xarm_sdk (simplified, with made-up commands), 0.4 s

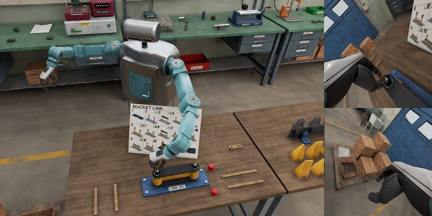R 521 -423 272, 0 0 -100, 99 -14 0, 26, tips 15 19 124, 15 75 125, 6 44 74. L 584 449 160, 0 0 -100, -53 85 0, 5, tips 17 -32 124, 16 -60 125, 7 -44 64. Base. Camera 1197 863 1118, -66 -42 -62, -55 83 2
right.set_servo_cartesian([521.2, -423.4, 272.2, -180.0, 0.0, 81.7])
right.set_gripper_position(227)
right.move_thumb(14.6, 18.6, 124.1)
right.move_index(14.9, 75.0, 125.4)
right.move_middle(6.5, 43.6, 74.2)
left.set_servo_cartesian([584.5, 449.0, 159.6, -179.9, 0.1, -148.2])
left.set_gripper_position(43)
left.move_thumb(17.0, -32.2, 123.7)
left.move_index(16.3, -59.9, 124.7)
left.move_middle(6.6, -44.1, 63.7)
base.move(0.0, 0.0, 0.0)

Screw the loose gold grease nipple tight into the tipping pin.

right.set_servo_cartesian([521.1, -423.4, 272.2, -180.0, 0.0, 81.7])
right.set_gripper_position(231)
right.move_thumb(14.6, 19.0, 124.2)
right.move_index(14.8, 74.9, 125.4)
right.move_middle(6.5, 43.7, 74.4)
left.set_servo_cartesian([584.2, 449.4, 159.6, -180.0, 0.1, -116.9])
left.set_gripper_position(37)
left.move_thumb(16.7, -32.8, 123.7)
left.move_index(16.1, -60.6, 124.2)
left.move_middle(6.6, -44.2, 64.0)
base.move(-0.1, 0.0, 0.0)
